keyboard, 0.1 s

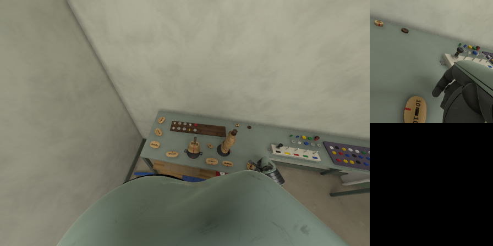R 474 840 256, -9 99 10, 77 0 64, 40, tips 20 15 142, 20 97 143, 8 52 89, -13 49 79. Base. Head -40 54. Camera 886, 0 81 59, 100 0 0

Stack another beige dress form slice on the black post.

> a2 f1 w1 i1 e6 j1 x1
